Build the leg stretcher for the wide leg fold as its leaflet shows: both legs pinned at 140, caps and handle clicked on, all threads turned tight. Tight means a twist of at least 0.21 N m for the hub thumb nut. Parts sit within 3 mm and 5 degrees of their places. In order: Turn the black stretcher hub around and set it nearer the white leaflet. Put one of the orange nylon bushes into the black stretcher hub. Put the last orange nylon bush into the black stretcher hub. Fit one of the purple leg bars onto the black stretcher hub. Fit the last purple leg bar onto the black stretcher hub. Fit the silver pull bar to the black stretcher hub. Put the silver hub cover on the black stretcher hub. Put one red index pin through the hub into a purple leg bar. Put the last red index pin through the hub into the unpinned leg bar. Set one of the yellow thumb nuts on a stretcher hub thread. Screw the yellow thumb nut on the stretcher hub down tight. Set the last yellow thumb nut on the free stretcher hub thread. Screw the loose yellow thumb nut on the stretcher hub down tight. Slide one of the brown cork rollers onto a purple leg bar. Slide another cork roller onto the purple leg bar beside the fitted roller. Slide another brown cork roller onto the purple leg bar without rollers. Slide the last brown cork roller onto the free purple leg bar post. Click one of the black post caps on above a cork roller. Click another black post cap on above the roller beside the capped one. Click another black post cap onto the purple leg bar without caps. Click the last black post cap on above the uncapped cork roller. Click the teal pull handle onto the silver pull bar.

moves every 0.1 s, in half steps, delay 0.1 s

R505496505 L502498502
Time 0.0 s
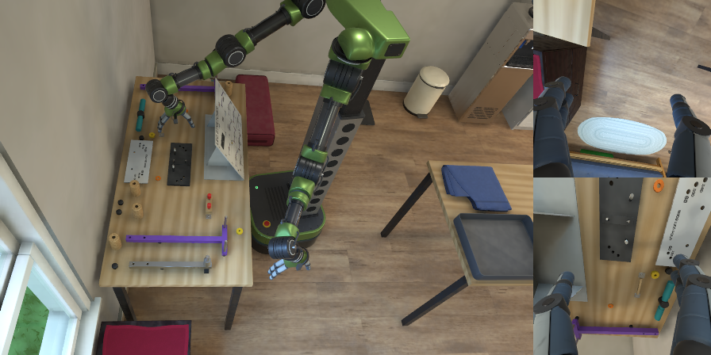C555 R455863561500600500403500477126t500425646i512574647m488574647e510778597 L579863396500600500597500523126t500575645i512426647m488426647e590808474

R505498505498504500500 L501498506500502500500
R503500507498508500500 L502500511498506500500
R503504509496516499500 L503504517496512501500
R500506510496524499500 L504508525493518503500
R500510510494532499500 L503510531493522503500
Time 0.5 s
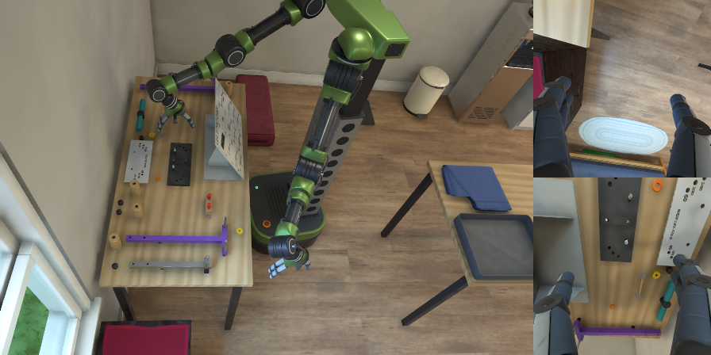C555 R455863561500600500402500480126t500425646i512574647m488574647e509778597 L579864396500600499598500521126t500575645i512426647m488426647e590809475

R498512512494536501500 L504512537493526503500
R500514512492540501500 L502512535493524503500
R498514512492542501500 L503510529493522503500
R498516514492542501500 L503506521
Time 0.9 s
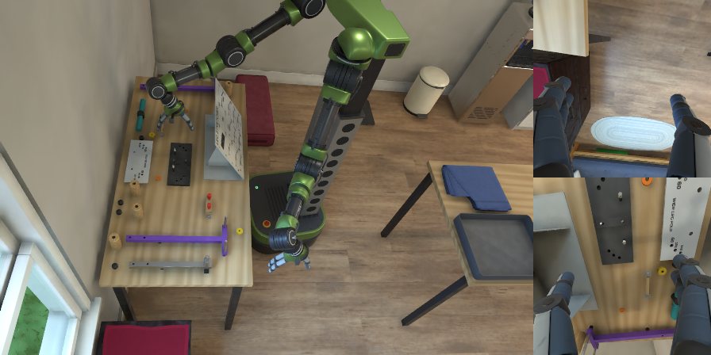C555 R454865562500600496400500498126t500425646i512574647m488574647e510783601 L579866401498600496600502508126t500575645i512426647m488426647e592815484

R496516512492542501500 L502502512496508501500
R496514512494538501500 L503500507498504500500
R498512510494532501500
R501508506496522501500
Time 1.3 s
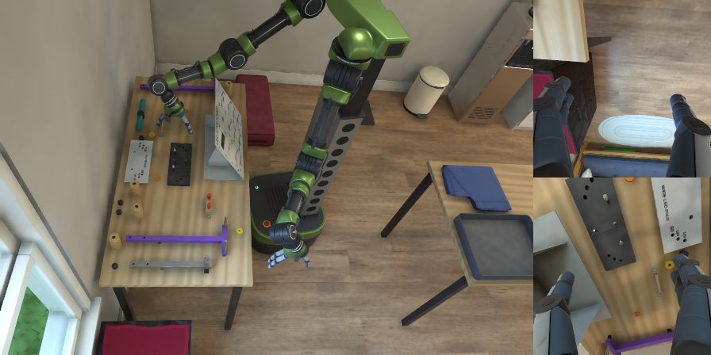C555 R453868563499600493402500521126t500425646i512574647m488574647e513790606 L579867403497600494600503502126t500575645i512426647m488426647e593817488

hold
R501500504
hold
hold
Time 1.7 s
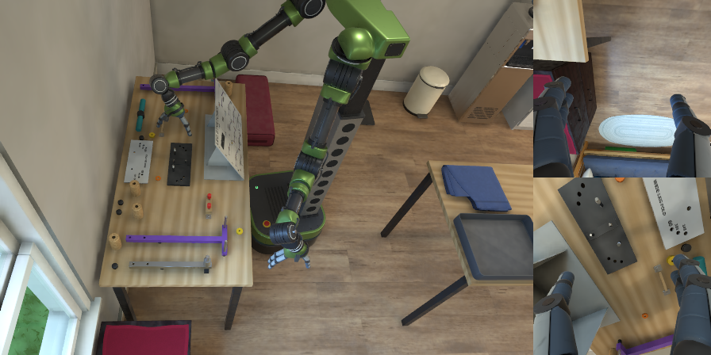C555 R453869564497600491405500530126t500425646i512574647m488574647e515793608 L580867403497600494600503501126t500575645i512426647m488426647e593817488

hold
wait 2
R505496505 L501498504
L501496504
hold
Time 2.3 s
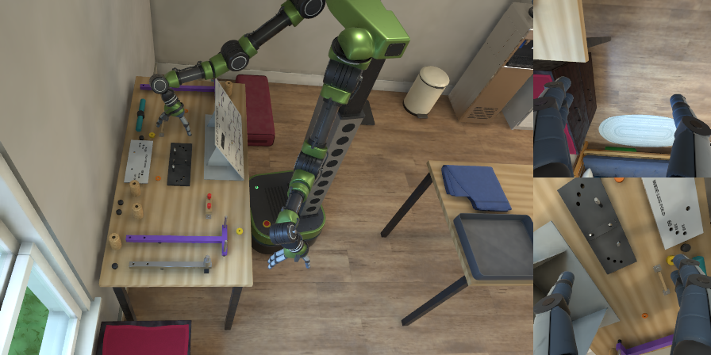C555 R453869564497600491405500530126t500425646i512574647m488574647e515793608 L579867403497600494600503501126t500575645i512426647m488426647e593817488

hold
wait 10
R508502526500506500500t500504500i500496500m500496500 L502500525500510500500t500496500i500504500m500504500
R512508549500514502500t500512500i500488500m500488500 L502504551500520500500t500495502i500504502m500504502
R516518586499528504500 L499508589502538500500t500483505i500513504m500513504
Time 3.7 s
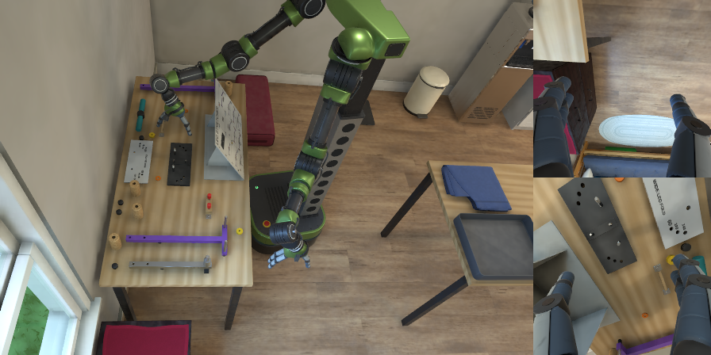C555 R453869564497600491405500531126t500426646i512573647m488573647e515794608 L579867404497600494600503500126t500574646i512427647m488427647e593818488

R517524614497538506500t500511499i500490499m500490499 L498510619502552500500t500497501i500502501m500502501
R517530643497548506500t500511499i500490499m500490499 L496514647502564498500t500485503i500512502m500512502
R520534659497552506500t500511500i500489500m500489500 L494518667500572498500t500473502i500521503m500521503
R526536669497552504500t500512500i500488500m500488500 L489520677500578498500t500504498i500496498m500496498
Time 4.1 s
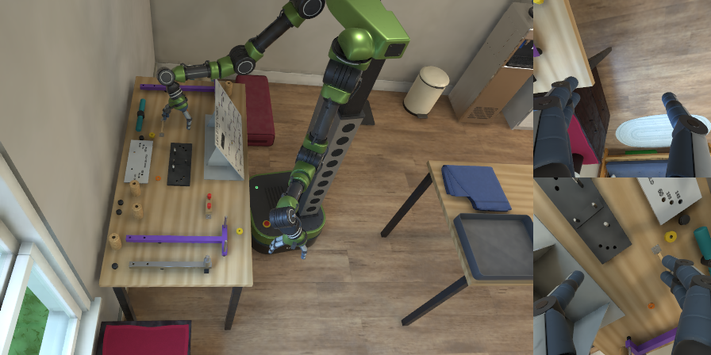C555 R455873580493599491412499547100t500441645i512558647m488558647e525807619 L579869420496600496597503476111t500564649i512435649m488435649e598825505

R534538670500552500500t500513497i500487497m500487497 L482520678502582498500t500497499i500502500m500502500
R545538670501550496500t500512493i500488493m500488493 L471520676502582498500t500521495i500485496m500485496
R549540666501546494500t500508497i500494500m500494500 L459520672502584498500i500491497m500491497
R547540652501544494500t500515498i500489499m500489499 L446520667500584498500
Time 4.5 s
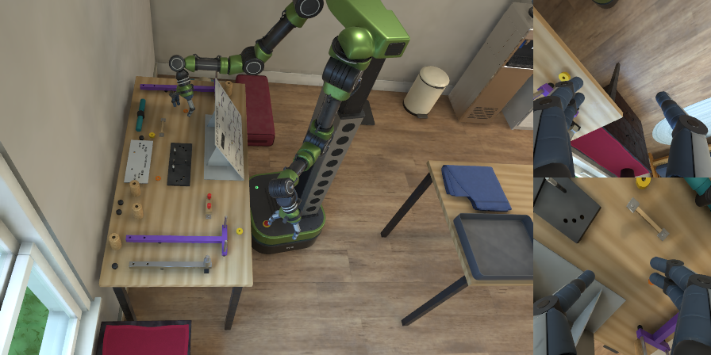C555 R459879606490599492429499570068t500457643i512542644m488542644e538817632 L576872448496600498578502437101t500558649i512440650m488440650e610829532

R539540632501540496500t500503499i500497499m500497499 L432522661500584498500
R528540600500534498500t500512496i500489496m500489496 L417522654500582498500
R518540572500528498500t500520492i500484495m500484495 L404522648502582498500
R513532545502520500500t500497500i500503500m500503500 L395524643502582498500
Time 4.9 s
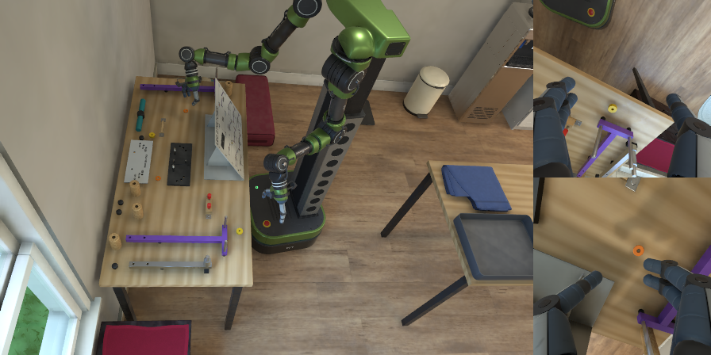C555 R465885629492599494447501585050t500467640i512534642m488534642e546821640 L566875474498600499542500409121t500570646i512431647m488431647e626826544

R508524528502514500500t500501498i500499498m500499498 L390526636502580498500
R506512513502508500500t500491496i500503493m500503493 L396530624500572498500
R503506507t500491498i500506496m500506496 L407532608500564500500
Rt500489501i500509500m500509500 L427534585502548500500
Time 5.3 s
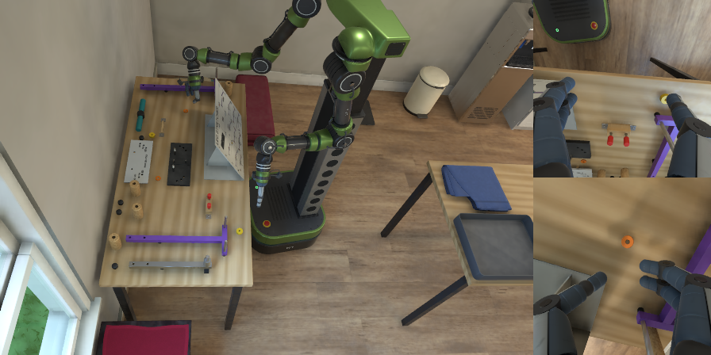C555 R467890635491600495455500589040t500472636i512529638m488529638e548822642 L549879495500600500499500400122t500570646i512431647m488431647e632825536

L445534562502536500500
L465530541502522500500
L478522525502514502500
L488514512502508502500
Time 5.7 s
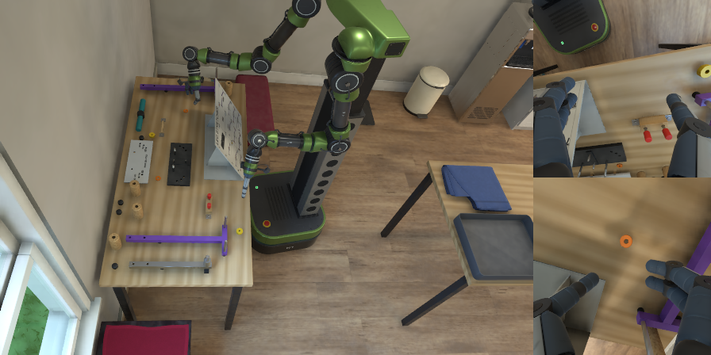C555 R467890635491600496456500590058t500462637i512537638m488537638e548822642 L539884507500600500476500403122t500570646i512431647m488431647e629826531

hold
hold
L502500500500500500500
R502498500
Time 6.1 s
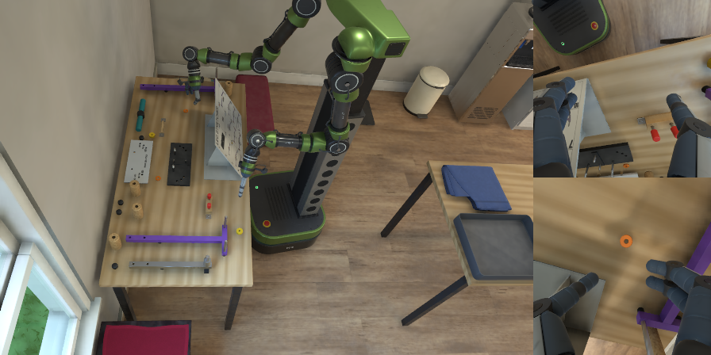C555 R467890635491600496456500590059t500461637i512537638m488537638e548822642 L537886508500600500473500404122t500570646i512431647m488431647e628826531

hold
hold
hold
R502498498 L502500498
R501498496 L503500496
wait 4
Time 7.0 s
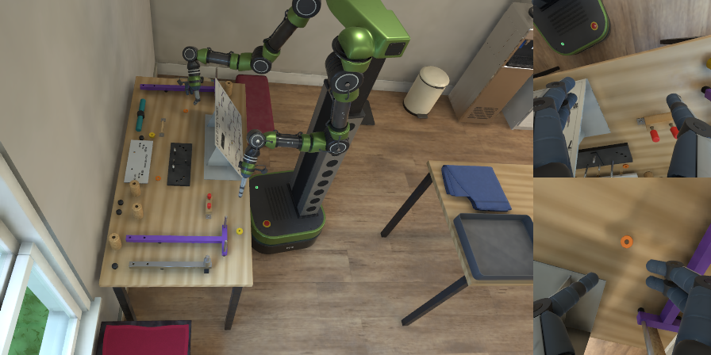C555 R466890635491600496456500590059t500461637i512537638m488537638e548822642 L537886508500600500473500404122t500570646i512431647m488431647e628827531

R502494500 L502494500
R504480501e500482500 L502482500e498482500
R504462501e500464500 L502462500e498464500
R502444500e500448500 L502444500e498448500
R502436500e498442500 L502436500e498444500
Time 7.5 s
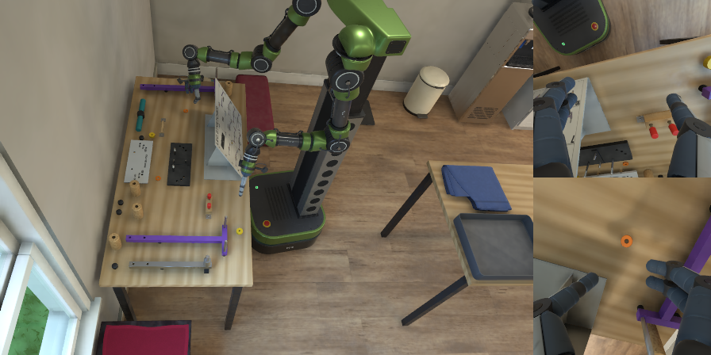C555 R466887635491600496456500590059t500461637i512537638m488537638e548820642 L537883508500600500473500404122t500570646i512431647m488431647e628825531

R502436500e498442500 L502438500e498444500
R502446500e498442500 L502448500e498444500
R502466498e496456499 L500466500e498458500
hold
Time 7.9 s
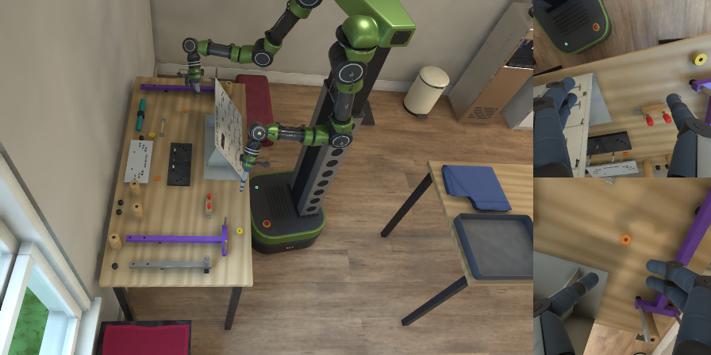C555 R467877635491600496456500590059t500461637i512537638m488537638e548811642 L537874508500600500473500404122t500570646i512431647m488431647e628816531

L502494498
R502496500
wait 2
L502498500
B501501499
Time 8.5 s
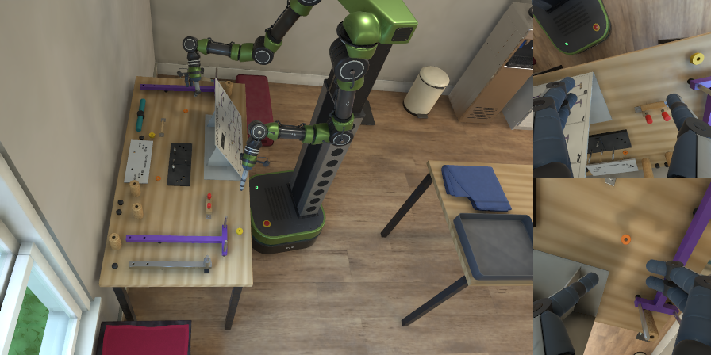C555 R466876635491600496456500590059t500461637i512537638m488537638e548808642 L537872508500600500473500404122t500570646i512431647m488431647e628813531

B504506496
B509513490
B516522484
B522530478
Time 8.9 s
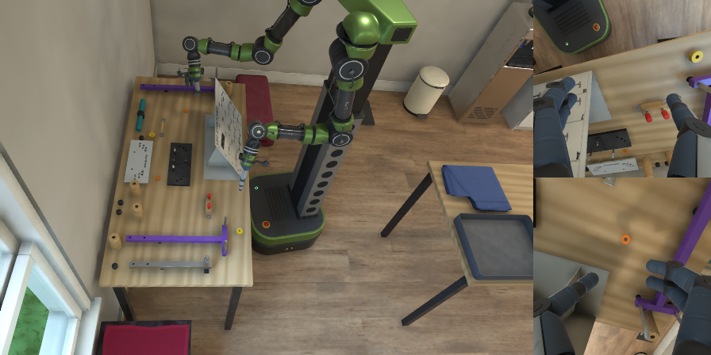C555 R466876635491600495457500590059t500461637i512537638m488537638e548808640 L535872507500600500472500404122t500570646i512431647m488431647e626813528

B527537473
B532542468
B536547464
B539551460
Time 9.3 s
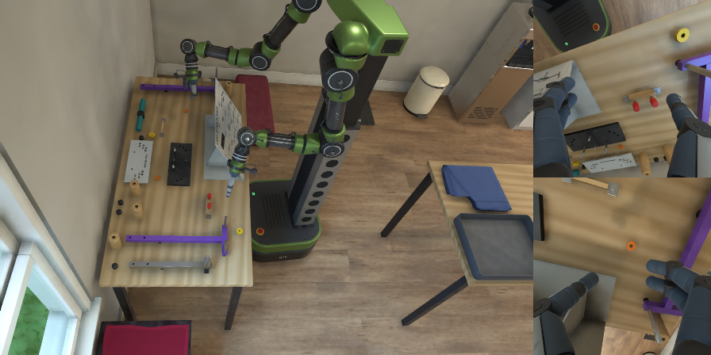C555 R463876629491600496463500593059t500461637i512537638m488537638e545808628 L522872496500600500465500406122t500570646i512431647m488431647e615813511

B541555458
B543557457
B544557456
B544557456
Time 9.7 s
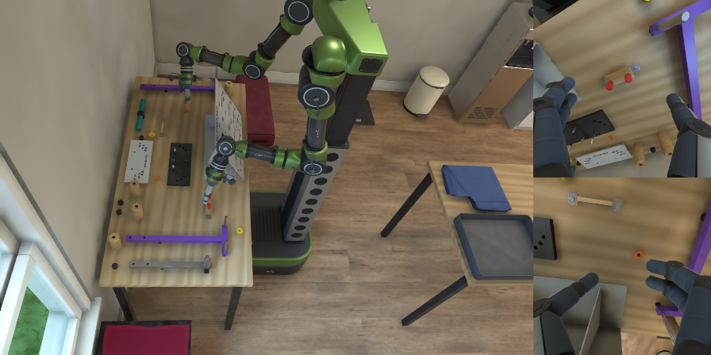C555 R457876621491600497475500597059t500461637i512537638m488537638e538808611 L500872483500600500454500411122t500570646i512431647m488431647e594813487

B543556457
B540553459
B537549462
B534545466
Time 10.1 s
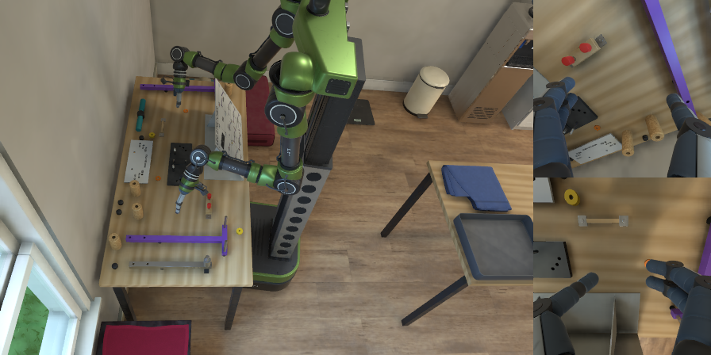C555 R450876614491600499487500599059t500461637i512537638m488537638e529808594 L475872471500600500443500418122t500570646i512431647m488431647e569813464

B530539470
B524532475
B518525481
B513518487
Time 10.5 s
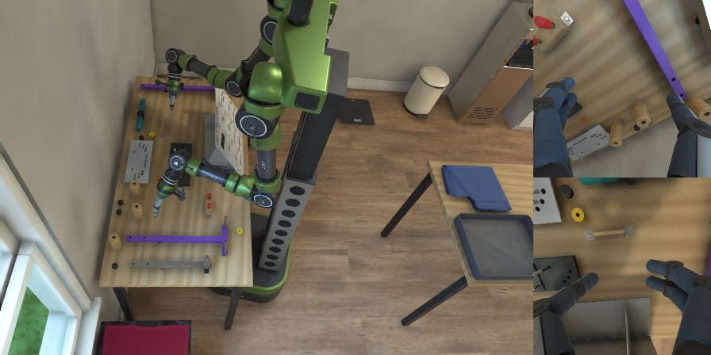C555 R444876609491600500496500600059t500461637i512537638m488537638e522808583 L457873465500600500436500423122t500570646i512431647m488431647e550812449

B507510492
hold
hold
hold
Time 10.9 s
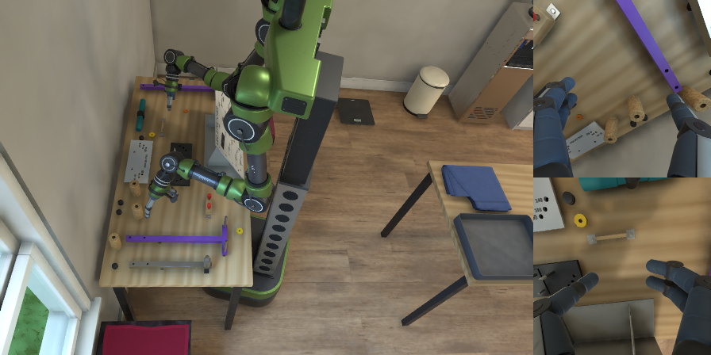C555 R442876608491600500499500600059t500461637i512537638m488537638e520808579 L451872463500600500434500425122t500570646i512431647m488431647e544812445

hold
hold
hold
hold
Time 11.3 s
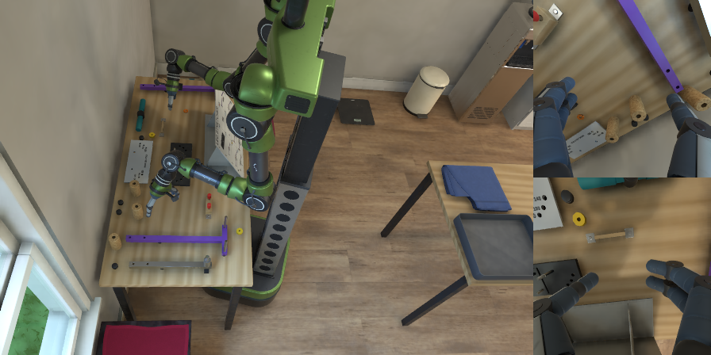C555 R443876609490600500499500600059t500461637i512537638m488537638e519808580 L452872464500600500434500425122t500570646i512431647m488431647e544813445

hold
hold
hold
hold
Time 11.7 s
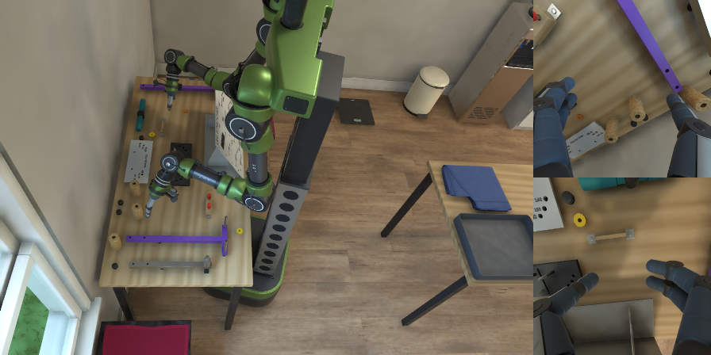C555 R443876609490600500498500600059t500461637i512537638m488537638e519808580 L452872464500600500434500425122t500570646i512431647m488431647e544813445

hold
hold
Rt500508493i500492493m500492493 L504502520500506500500
Rt500503500i500498500m500498500 L507506546500514500500
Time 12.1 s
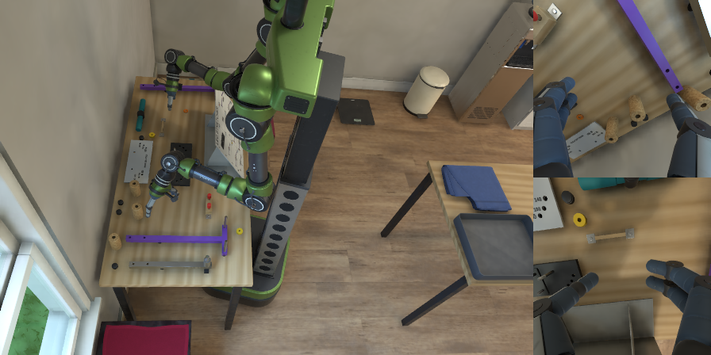C555 R443876609490600500499500600059t500461637i512537638m488537638e519808580 L452872464500600500434500425122t500570646i512431647m488431647e544813445

Rt500512496i500492498m500492498 L511512582500524500500
Rt500503496i500497496m500497496 L515518612500532500500
Rt500501495i500498495m500498495 L517520639500540500500
Rt500498497i500500496m500500496 L518524659502544499500
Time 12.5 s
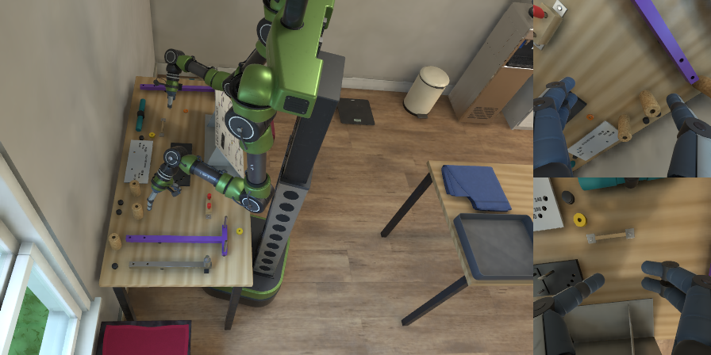C555 R443876609490600500499500600042t500471632i512530634m488530634e519808580 L453874474500600500427500432122t500570646i512431647m488431647e541813444

Rt500502499i500497499m500497499 L519524669502548499500
Rt500510496i500492498m500492498 L521526675502550499500
Rt500503500i500497500m500497500 L522528677502550499500
Rt500506498i500495499m500495499 L522530677502550499500
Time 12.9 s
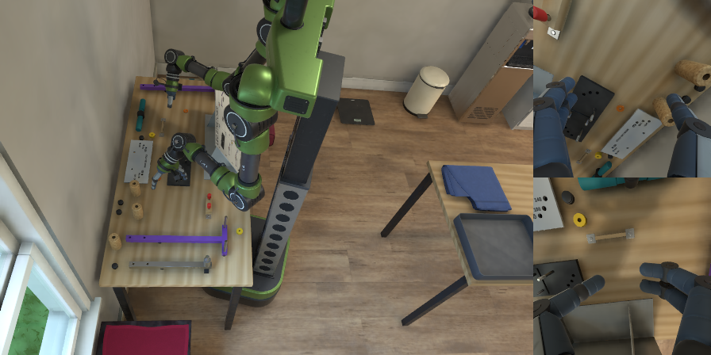C555 R443876609490600500499500600037t500473629i512527630m488527630e519808580 L455878500500600499412499452122t500570646i512431647m488431647e531814447

Rt500497502i500502501m500502501 L522538673502548499500
L521548667502548499500
L520558648502542499500
Ri500501500m500501500 L514564623504536499500
